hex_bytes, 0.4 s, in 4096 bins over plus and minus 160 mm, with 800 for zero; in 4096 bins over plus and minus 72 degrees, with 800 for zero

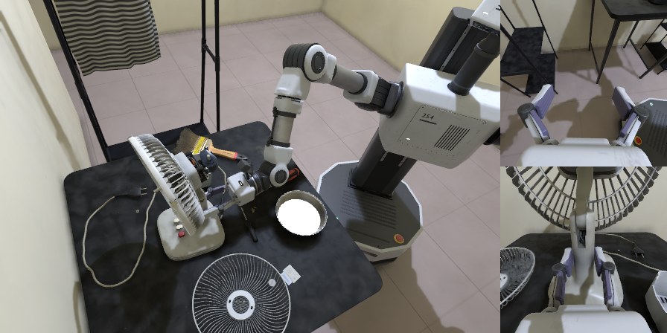R -52 688 428, -85 8 -51, -51 0 86, 35. L 844 738 279, -81 51 -28, -31 2 95, 96. Camera 1533, 8 77 64, 100 -10 0

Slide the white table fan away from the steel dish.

80E8158D9800800800B7F800800800800800800000
